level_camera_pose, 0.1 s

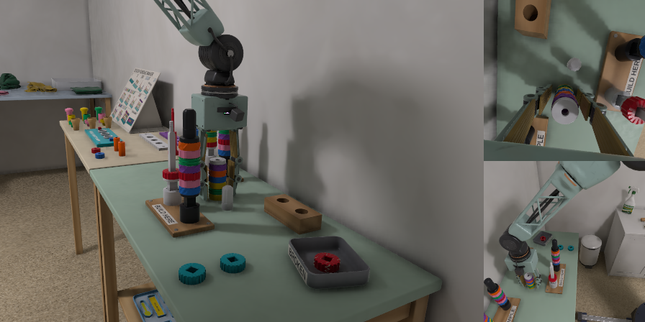R -52 348 964, -1 100 0, -87 0 -50, 68. Camera 377, 1 27 96, 100 -3 0
R487587491499600500413500450068

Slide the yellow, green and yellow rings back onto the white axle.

R487587491500600500413500450068
